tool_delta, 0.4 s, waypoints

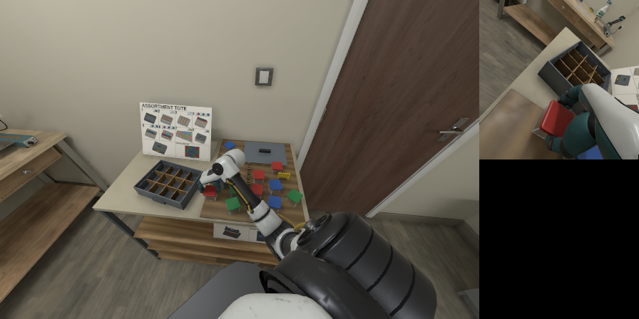R -125 606 421, 0 100 0, -99 0 10, 44, tips 15 20 124, 24 79 125, 6 79 125, -10 40 62, -21 40 56. Base. Head -40 43. Camera 661, 0 69 72, 100 -1 0

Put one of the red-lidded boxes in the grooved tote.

R489514445500499505488t500501500i500498500m500499500r500500496l500501497 B500500500
